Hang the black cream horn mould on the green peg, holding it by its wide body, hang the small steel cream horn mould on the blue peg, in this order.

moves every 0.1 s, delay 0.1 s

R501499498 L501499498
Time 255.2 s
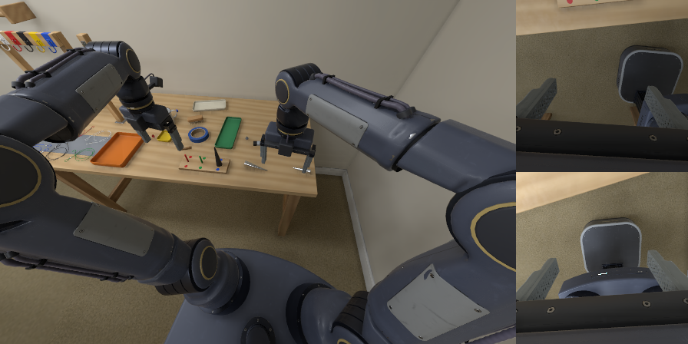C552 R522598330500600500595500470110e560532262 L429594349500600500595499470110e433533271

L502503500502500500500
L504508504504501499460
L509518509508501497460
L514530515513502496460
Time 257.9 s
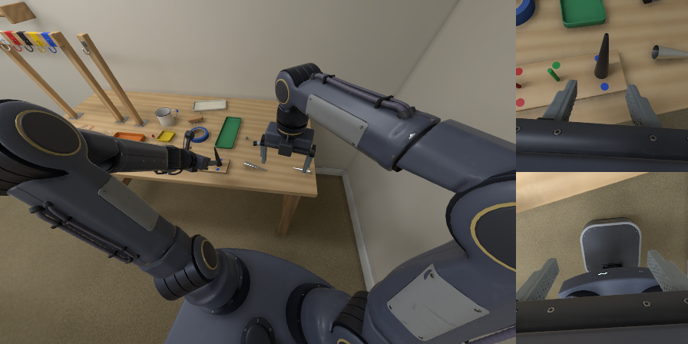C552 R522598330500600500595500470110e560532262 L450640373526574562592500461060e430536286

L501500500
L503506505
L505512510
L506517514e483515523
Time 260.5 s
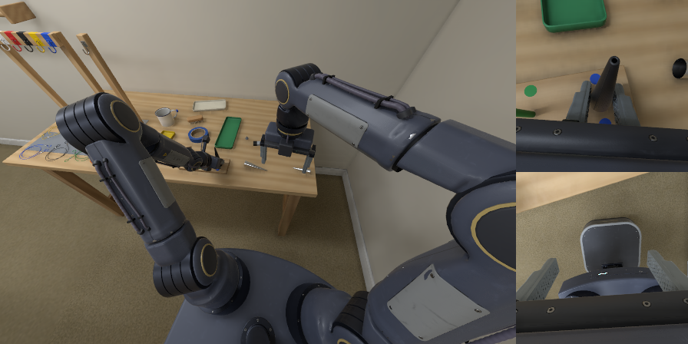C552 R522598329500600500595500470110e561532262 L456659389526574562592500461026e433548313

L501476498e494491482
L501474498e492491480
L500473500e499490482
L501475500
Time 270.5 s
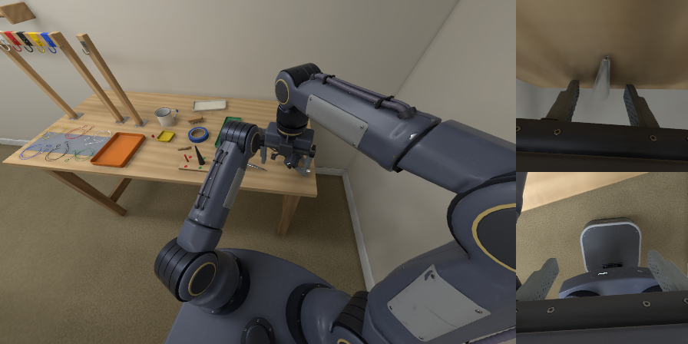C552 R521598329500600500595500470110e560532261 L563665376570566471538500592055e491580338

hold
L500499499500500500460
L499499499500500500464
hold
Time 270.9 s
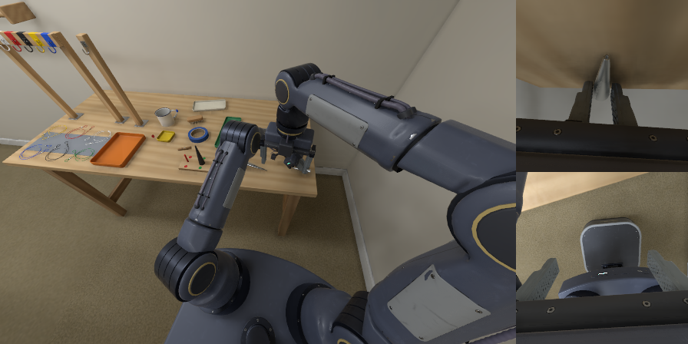C552 R521598329500600500595500470110e560532261 L563665376570566471538500593020e491579338

hold
hold
hold
L500492499
L501484499
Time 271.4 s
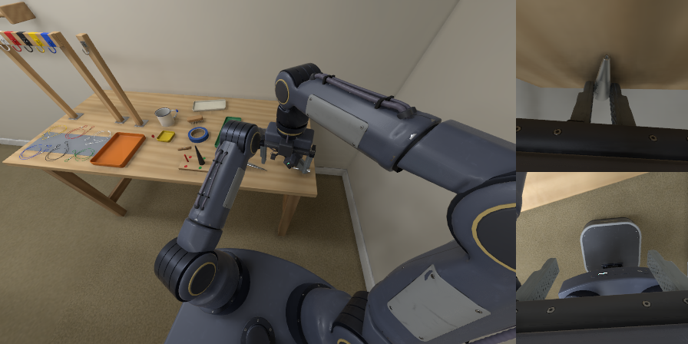C552 R521598329500600500595500470110e560532261 L563664376570566471538500593019e491579338

L500479499
L500480499
L500483499
L500489499
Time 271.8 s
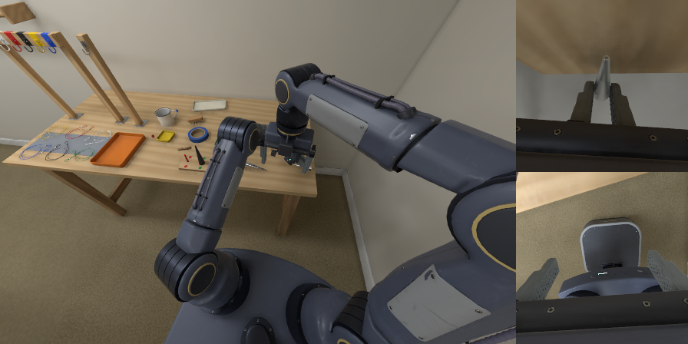C552 R521598329500600500595500470110e560532261 L563656376570566471538500593019e490574336

L500495499
L500498499
hold
hold
L496499499501501502500
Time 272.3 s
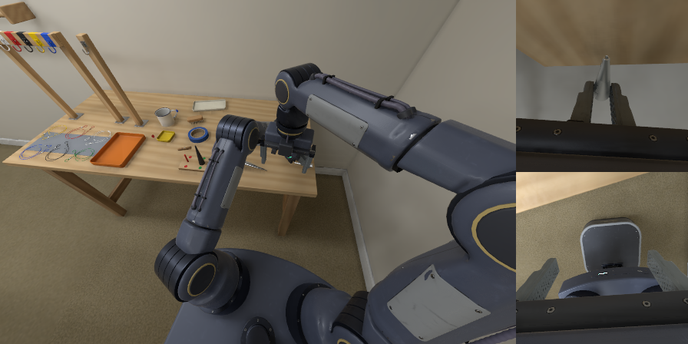C552 R521598329500600500595500470110e560532261 L563655376570566471538500592019e490573335

L492499499501502503500
L487499499502502505500
L482499500503503508500
L473498500505506511500
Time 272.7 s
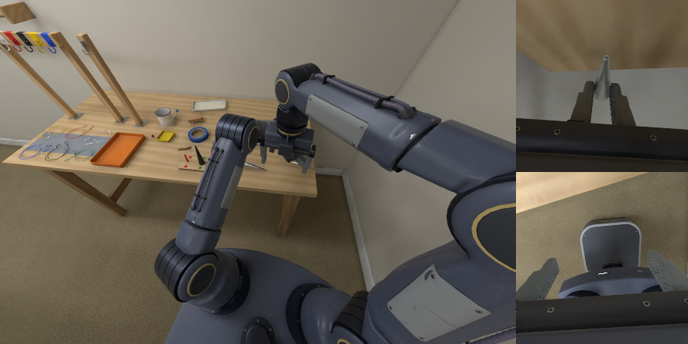C552 R521598329500600500595500470110e560532261 L558655376563572471541500591019e490571334

L464498500507508514500
L458497500509509516500
L458496500509509517500
L459497500509509516500
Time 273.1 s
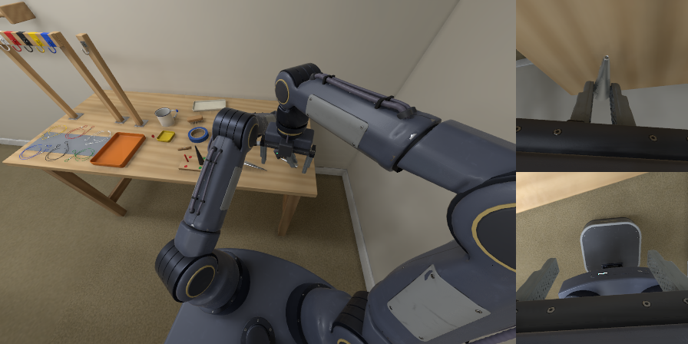C552 R521598329500600500595500470110e560532261 L539654377540588475553500585019e490564329

L459497500509509515500
L458496501510508515500
L459496502511508515500
L460496502511509515500
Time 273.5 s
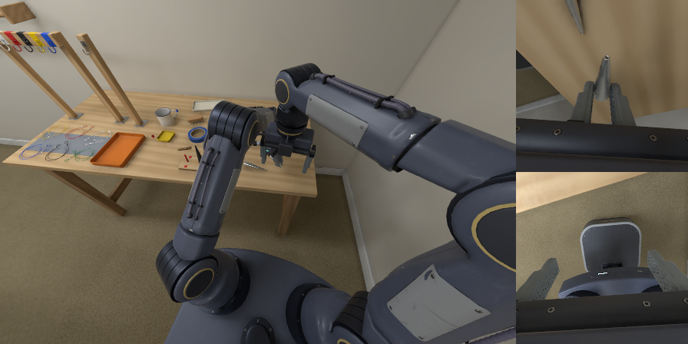C552 R521598329500600500595500470110e560532261 L522652378518597486563500578019e490557323

L459496502511509515500
L459495502512508514500
L459495502513508513500
L461494503513509513500
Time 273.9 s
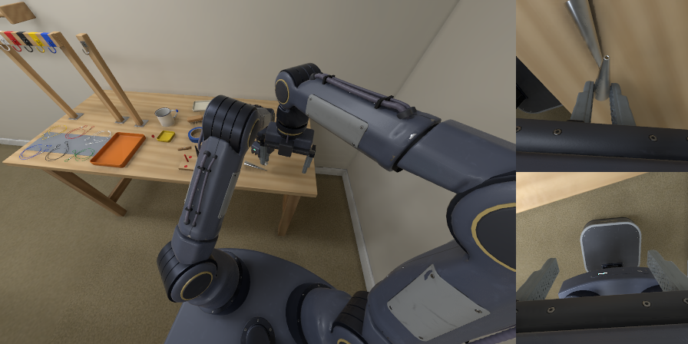C552 R521598329500600500595500470110e560532262 L504651380498600503572500569019e490550315

L461494503513509513500
L461494503513508512500
L461494503514508511500
L461493503515509511500
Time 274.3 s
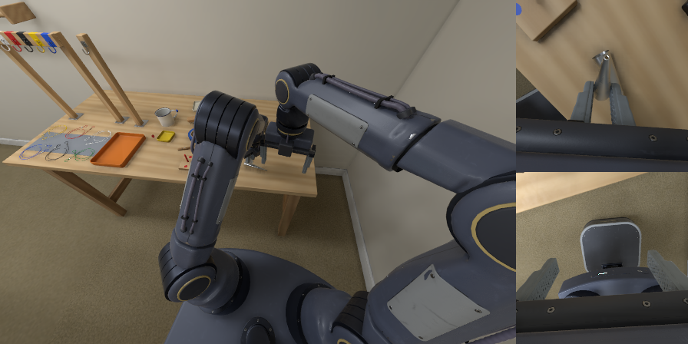C552 R521598329500600500595500470110e560532262 L490649382484597521579500561019e489545308

L461493503515509511500
L461492504515508511500
L461492504515508510500
L462493504516508509500
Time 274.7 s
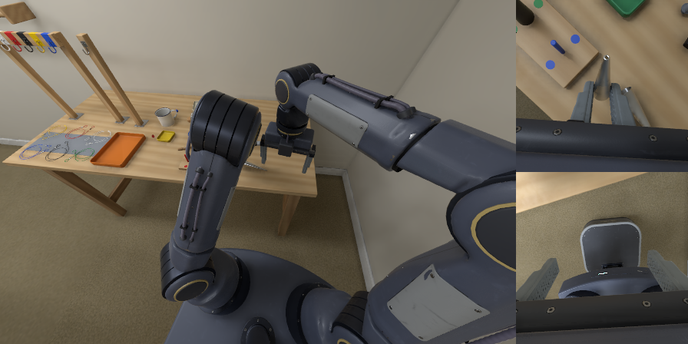C552 R522598329500600500595500470110e560532262 L473646384475586544586500550019e491542301

L465493503515508509500
L468493502514507508500
L473493502512506506500
L482495501508504504500
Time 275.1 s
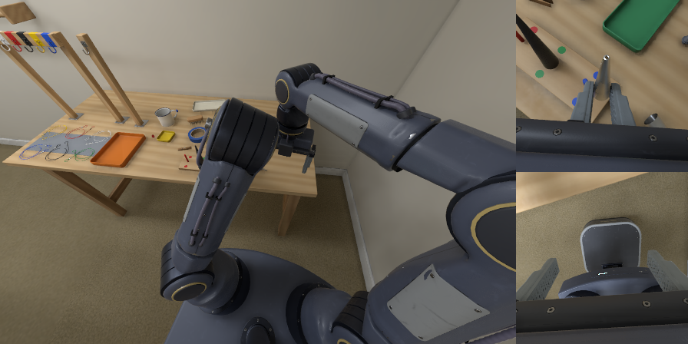C552 R522598329500600500595500470110e560532262 L459643385472573563591500541019e498544299

L490497500505502502500
L495498500503501501500
L497499499
L497498499501500501500
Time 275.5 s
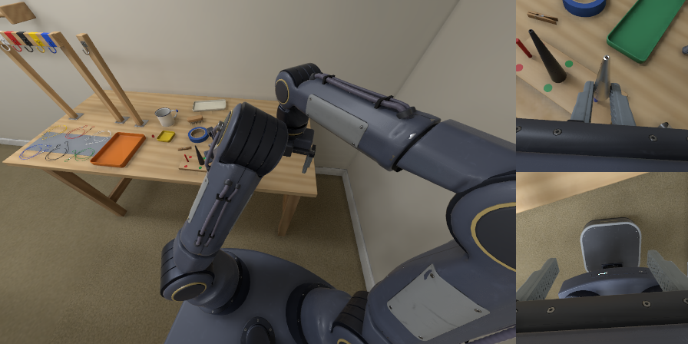C552 R522598329500600500595500470110e560532262 L456643386472569567592500539019e500545300

L497498500502501501500
L497498500
L497499499
L498499499501500500500
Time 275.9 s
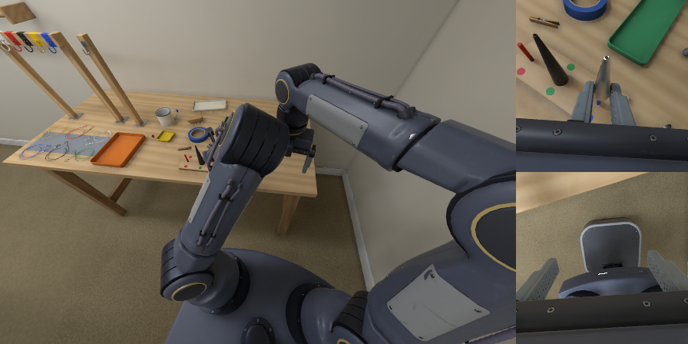C552 R522598329500600500595500470110e560532262 L455642386472567568593500538019e500546300

hold
hold
R517500493 L500508498
R536500488 L500517498
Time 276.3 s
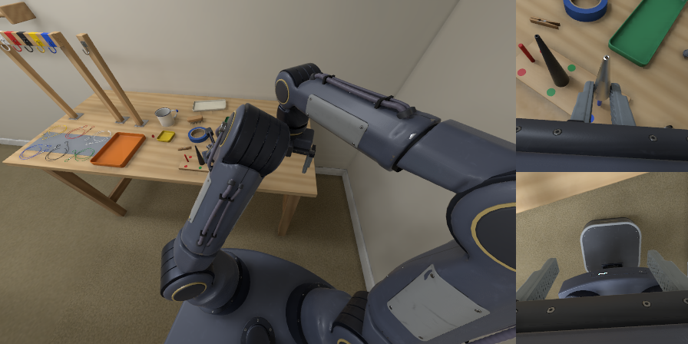C552 R524598329500600500595500470110e562532260 L455644386472567569593500538019e502547301

R550499484 L501522498
R552499483 L501522499
R549499483 L500522499
R542500485 L500521499
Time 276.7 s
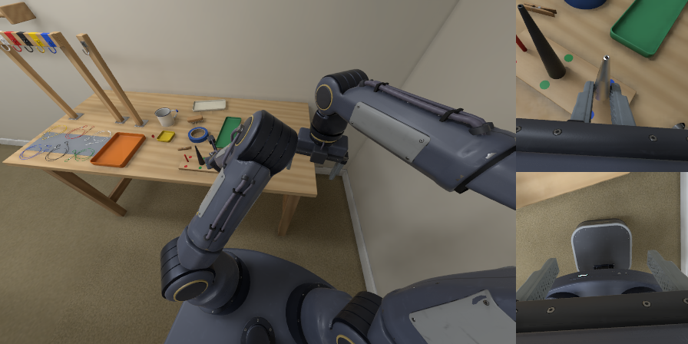C552 R545598322500600500595500470110e573531249 L455653386471567569592500538019e507555308

R531499489 L500518499
R522499492 L500514499
R511499495 L500507499
L499502499
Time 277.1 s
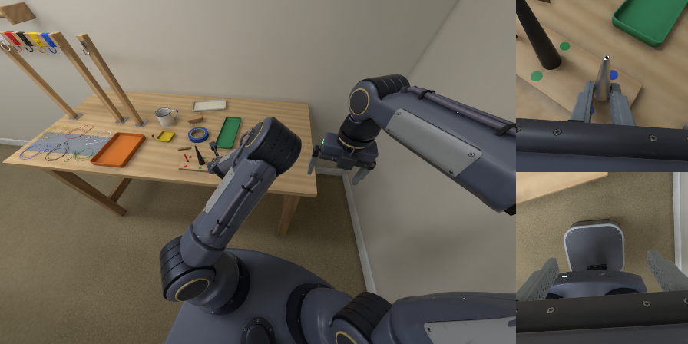C552 R555598319500600500595500470110e577531244 L455659386472567569593500538019e510561311

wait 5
R499499499
hold
hold
L500499499500500499536
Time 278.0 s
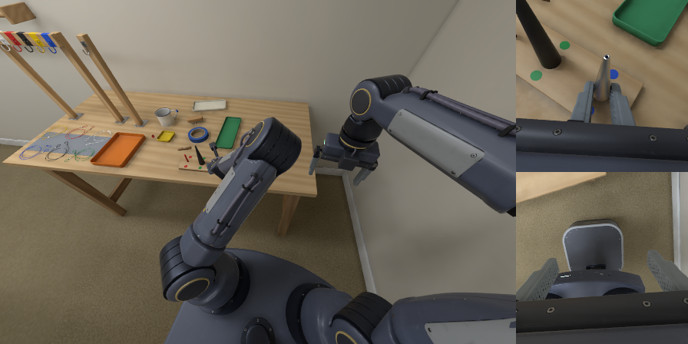C552 R555598319500600500595500470110e577531244 L455660386472567569593500538019e510561312

hold
L500500499500500500500
hold
hold
